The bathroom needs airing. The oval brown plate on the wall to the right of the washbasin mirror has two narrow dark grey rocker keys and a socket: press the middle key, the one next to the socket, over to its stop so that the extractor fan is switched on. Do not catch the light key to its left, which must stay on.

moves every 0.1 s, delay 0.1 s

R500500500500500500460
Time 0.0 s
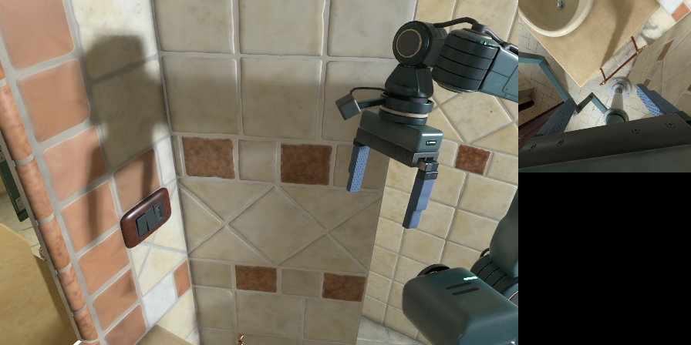C534 R542596374486596478453513587110

R493500503503501502460
R481501507507503505460
R468502511511505508500
R459503514514506511500
R454503514515506512460
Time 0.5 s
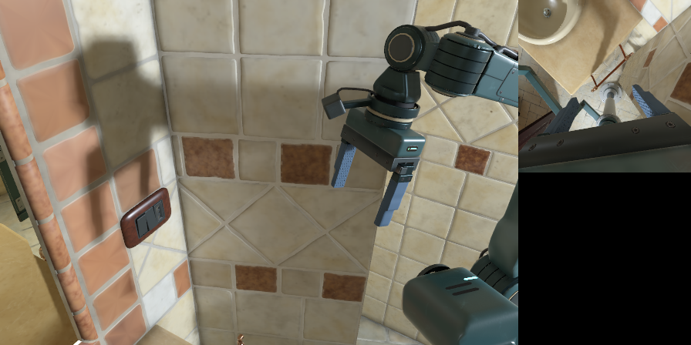C534 R533597377477597490457499590086

R453503514514506512460
R452504514514506513460
R451504514514507514460
R451506514514507514460
R452506514514506514460
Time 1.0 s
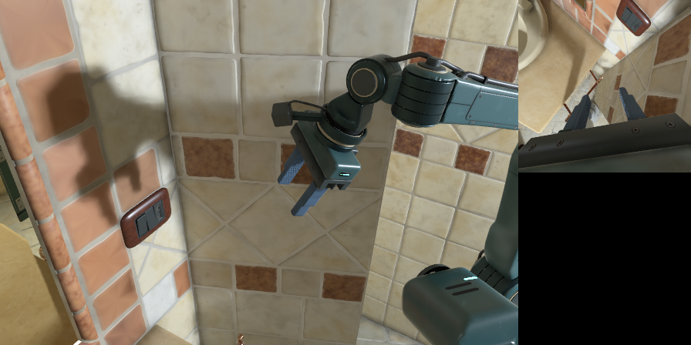C534 R508599385457588518472468590041

R451508514514506514469
R452509514513506514500
R453512515513506514500
R455514515513505514500
R460515514513505514500
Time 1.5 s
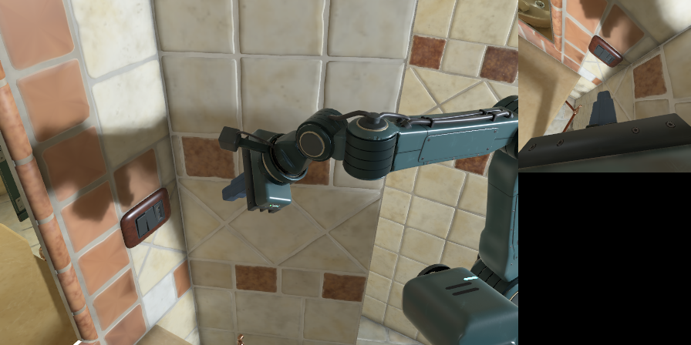C534 R483604392441568543492442581000

R467515513512505513500
R477513510510504510500
R487509506506502506500
R494504503503501503500
hold
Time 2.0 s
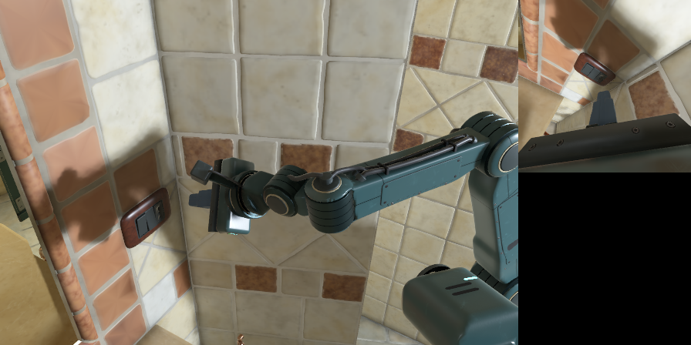C534 R470610397434549556508430571000

hold
hold
hold
R492510503
R484520506
R478531509
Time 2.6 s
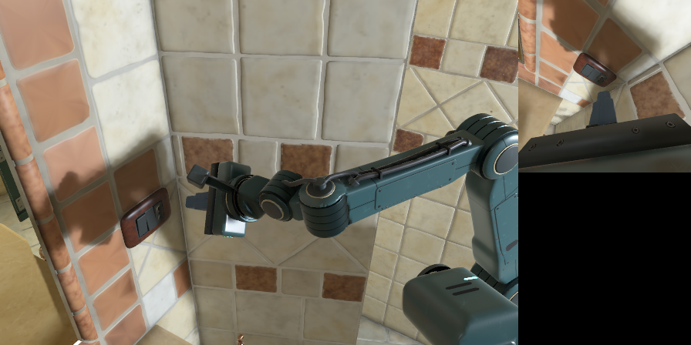C534 R468613398434549557509429570000

R476537510
R475539511
R475536512
R476526512
R480515511
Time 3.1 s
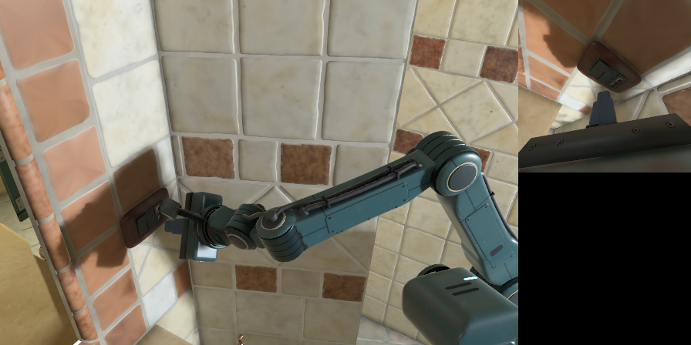C534 R455632404434549557509429570000

R486506507
R492501505
R495500503
R496500502
R496500502
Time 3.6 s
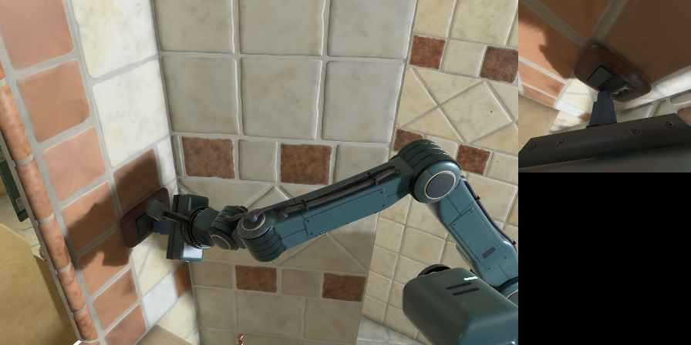C534 R449634407434549557509429570000

R495500503
hold
hold
hold
hold
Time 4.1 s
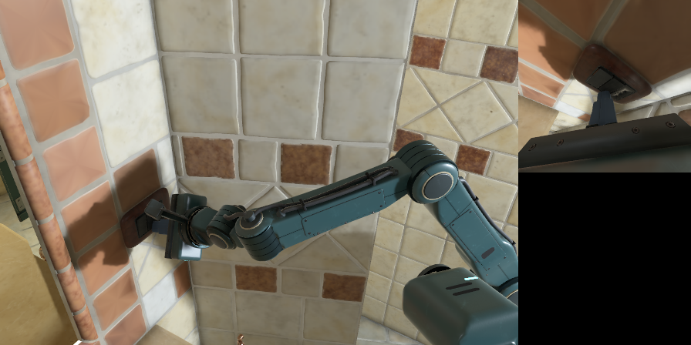C534 R449634408434549557508429570000

hold
hold
hold
R507497496
R518491490500500501540
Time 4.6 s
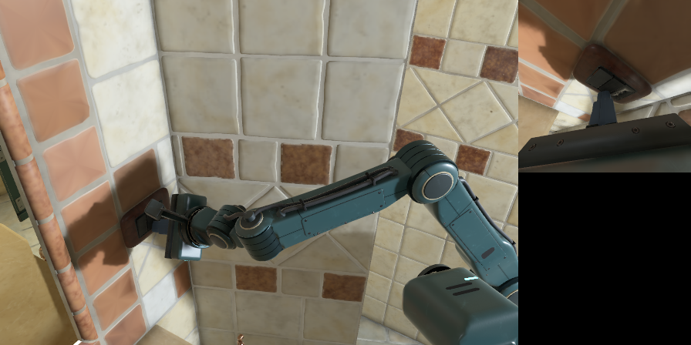C534 R449634408434549557508429570000

R530479484500500500540
R536468481500500500540
R537460482500500500540
R535459484500500500540
R530465487500500500540
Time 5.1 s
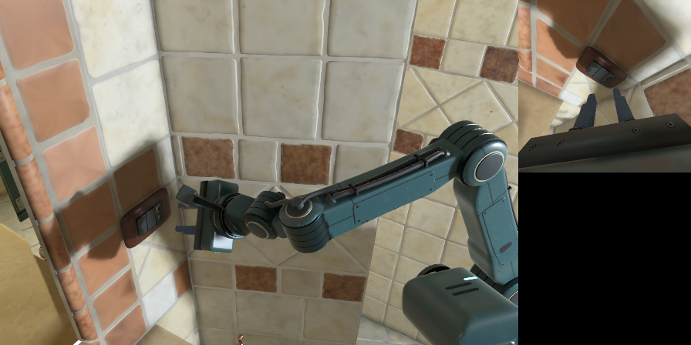C534 R465619399433548557509429570042

R524474489500500499540
R514485494500500499540
R504495498
hold
hold
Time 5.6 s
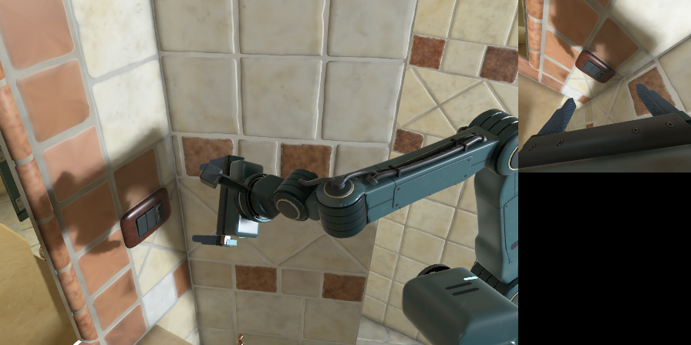C534 R473610395434549557508429570110

hold
R500500500
hold
hold
hold
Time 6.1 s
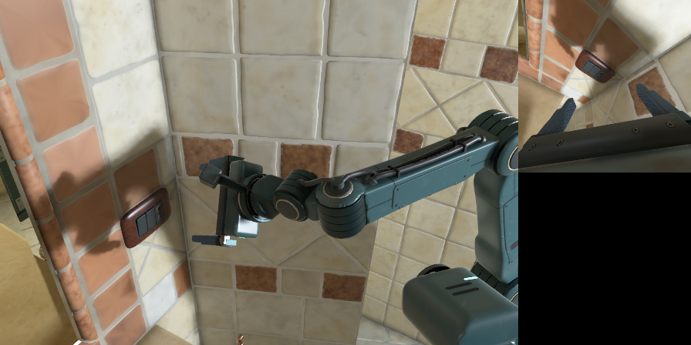C534 R473610395434549557508429570110

hold
hold
hold
hold
hold
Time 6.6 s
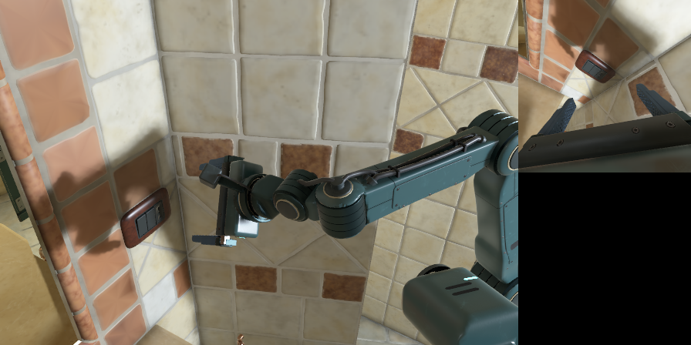C534 R473610395434549557508429570110

hold
hold
hold
hold
hold
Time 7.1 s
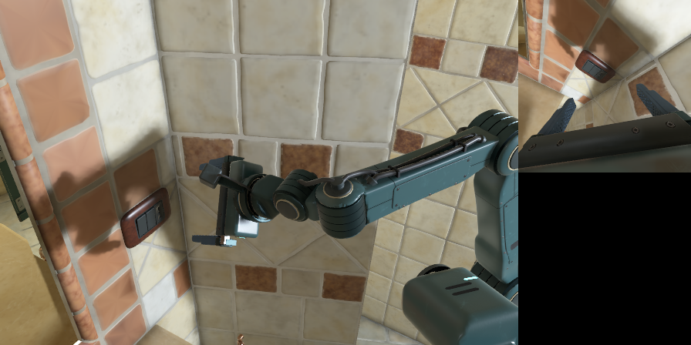C534 R473610395434549557508429570110

hold
hold
hold
hold
hold
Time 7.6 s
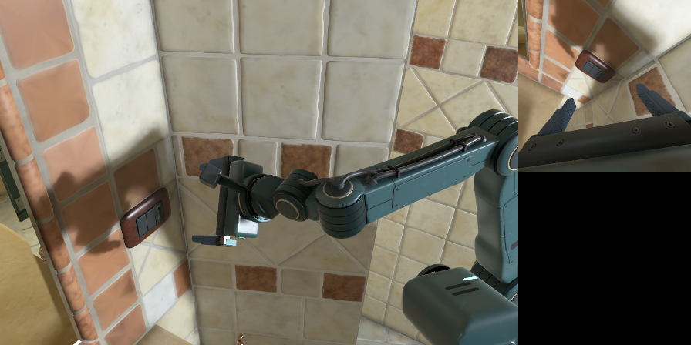C534 R473610395434549557508429570110

hold
hold
hold
hold
hold
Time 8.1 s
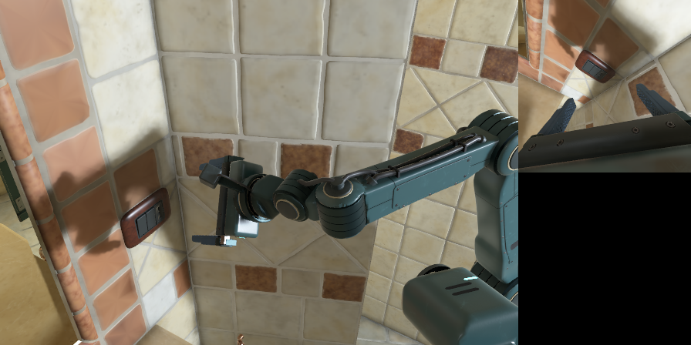C534 R473610395434549557508429570110

hold
hold
hold
hold
hold
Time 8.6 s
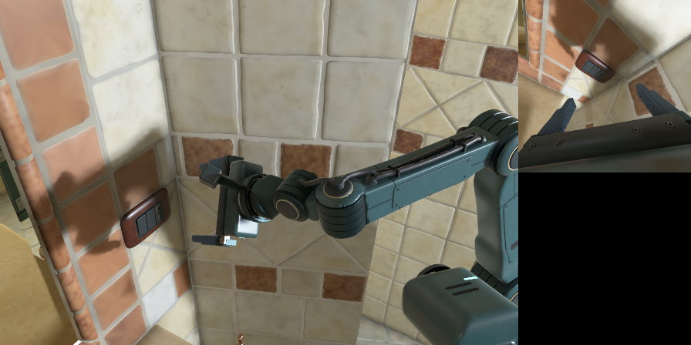C534 R473610395434549557508429570110

hold
hold
hold
hold
hold
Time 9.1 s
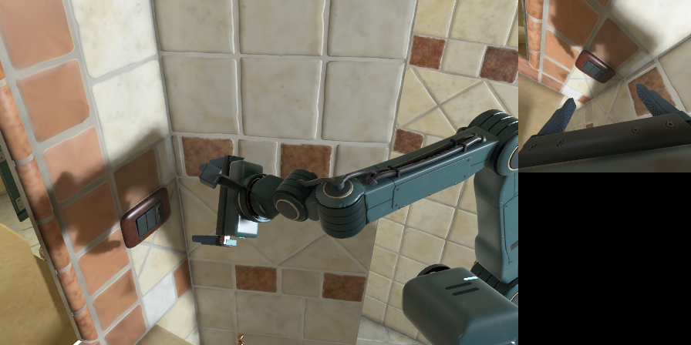C534 R473610395434549557508429570110

hold
hold
hold
hold
hold
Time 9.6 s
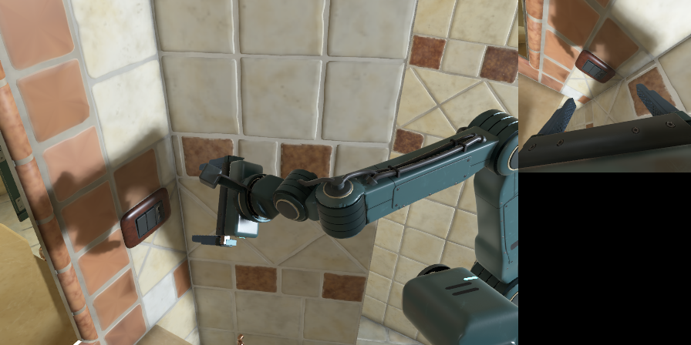C534 R473610395434549557508429570110

done
